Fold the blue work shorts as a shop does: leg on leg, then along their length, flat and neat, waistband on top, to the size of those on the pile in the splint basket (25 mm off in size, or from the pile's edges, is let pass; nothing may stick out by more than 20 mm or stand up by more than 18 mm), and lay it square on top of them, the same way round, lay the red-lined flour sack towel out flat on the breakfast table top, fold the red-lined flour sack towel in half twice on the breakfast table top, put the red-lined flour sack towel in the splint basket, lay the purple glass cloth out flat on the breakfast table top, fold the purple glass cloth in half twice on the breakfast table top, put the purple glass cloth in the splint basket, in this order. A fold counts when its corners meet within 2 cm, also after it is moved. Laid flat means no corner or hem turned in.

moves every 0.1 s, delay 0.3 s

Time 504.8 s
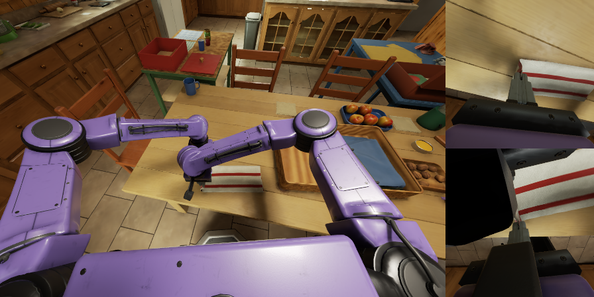C555 R477648312501600508600499498003e557570316 L477649337502600491600498498003e409564301

R524483500500499503500 L524483501500501503500
R525484499500499503500 L525484501500501503500
R525484499500500503500 L526484501501500504500
R526485499499500503500 L526485500501500503500
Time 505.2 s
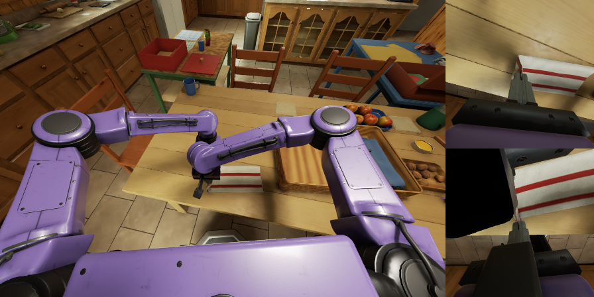C555 R485643312500600509600500498003e566567316 L485643337500600491600500498003e416561304

R524486500499500503500 L525486500501500503500
R520489500e528497491 L520489501500500503500
R515493500500500501500e520499493 L515492501
R508496500e509501497
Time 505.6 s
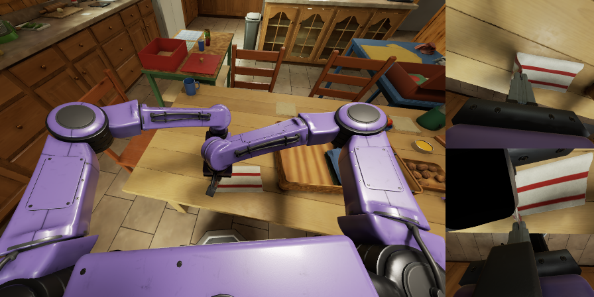C555 R494637312496599510600505498003e578563313 L494637337496599491600504497003e425557305

Le502501501
L500500500501500500500
L499501500
hold
